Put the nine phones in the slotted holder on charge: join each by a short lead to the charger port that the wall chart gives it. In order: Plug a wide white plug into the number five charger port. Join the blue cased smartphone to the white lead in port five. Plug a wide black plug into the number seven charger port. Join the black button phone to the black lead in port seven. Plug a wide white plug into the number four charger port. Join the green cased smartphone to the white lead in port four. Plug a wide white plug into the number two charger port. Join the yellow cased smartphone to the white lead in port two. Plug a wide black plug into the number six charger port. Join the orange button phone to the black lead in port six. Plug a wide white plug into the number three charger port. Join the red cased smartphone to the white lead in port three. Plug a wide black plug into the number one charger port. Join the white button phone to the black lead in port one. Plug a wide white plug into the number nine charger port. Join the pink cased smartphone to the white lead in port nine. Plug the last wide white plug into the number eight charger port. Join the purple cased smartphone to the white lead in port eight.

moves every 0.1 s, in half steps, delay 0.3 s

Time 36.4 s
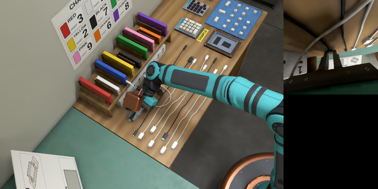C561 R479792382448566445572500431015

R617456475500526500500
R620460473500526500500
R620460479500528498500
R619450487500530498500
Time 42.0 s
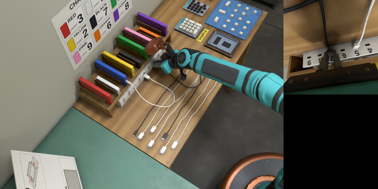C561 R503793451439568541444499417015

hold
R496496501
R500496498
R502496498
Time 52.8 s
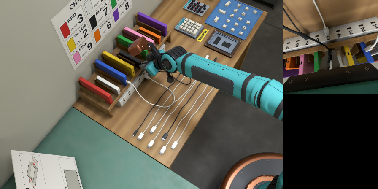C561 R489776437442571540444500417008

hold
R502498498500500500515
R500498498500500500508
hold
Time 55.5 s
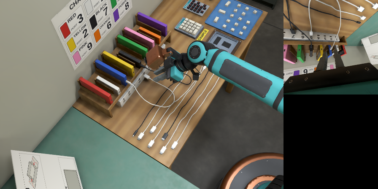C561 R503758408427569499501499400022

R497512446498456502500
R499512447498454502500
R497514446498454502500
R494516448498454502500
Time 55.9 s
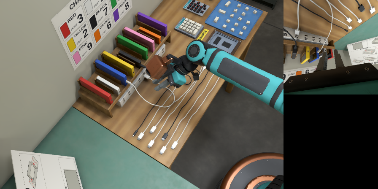C561 R503761398430568479528499404022

R492516447500456502500
R495518446500456502500
R495524444500454502500
R495532446498456500500
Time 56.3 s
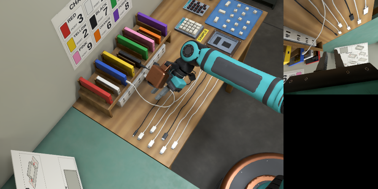C561 R502763389437567460554500416022

R494548448498458500500
R496564450498464500500
R500578459498472500500
R504578470500484500500
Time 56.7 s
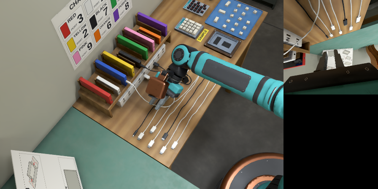C561 R500769379450566444575500434022

R506564481500492500500
R506542489500496500500
R504522493
hold
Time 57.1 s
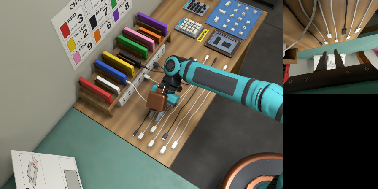C561 R501784372458566438583500444022

hold
hold
hold
hold
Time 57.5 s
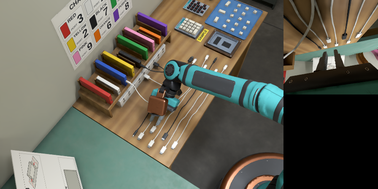C561 R501786372459566437583500445022

hold
R499518496500502502500
R496538491500504502500
R494548489500506500500
R494544489
R498534491
R499526494
R499516496
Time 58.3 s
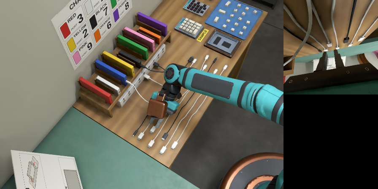C561 R500793371457566438582500443022

R498508498
R500504498
hold
R502498498500500500478
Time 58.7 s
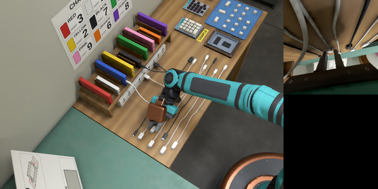C561 R499798370457566438582500443022

hold
hold
hold
hold
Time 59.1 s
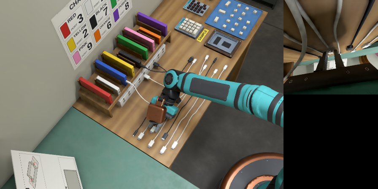C561 R499798370457566438582500443015

hold
R506466499500502500500
R516436499500508500500
R543416500500518502500
R569418504500530502500
R588430508500538500500
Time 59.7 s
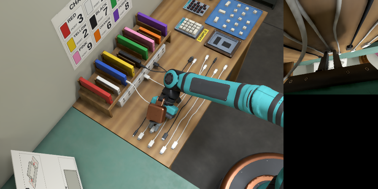C561 R500796370456566438581500442015

R596440509502542500500
R595446515502544500500
R590446520502544500500
R582444531500544498500
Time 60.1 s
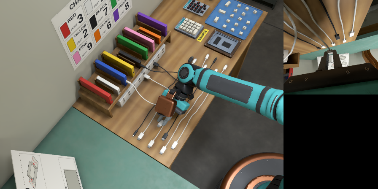C561 R512781371445565448569500427015

R574442539500544498500
R559440551500544498500
R541442557502544500500
R512452564502546500500
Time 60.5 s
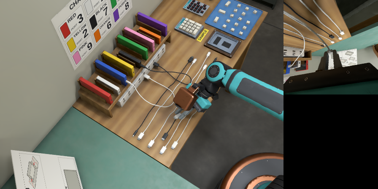C561 R528772375433565465546500411015

R487462565502546500500
R462470566500546500500
R446476565502544500500
R432482566502544500500
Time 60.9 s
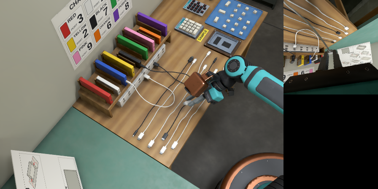C561 R534761388425565488515500401015

R422486564502544500500
R416490565502546500500
R412490564502546502500
R408496563502544502500
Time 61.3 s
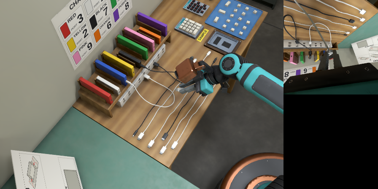C561 R525758398425566507491500400015

R408504563502544502500
R410524559502540500500
R420548553502534500500
R439574539502524500500
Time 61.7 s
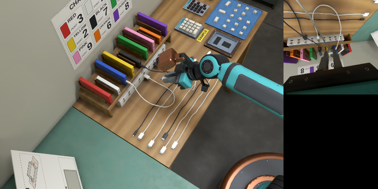C561 R509758410430566527463499407015

R460590525502514500500
R477598512502506500500
R484598507
R484592507
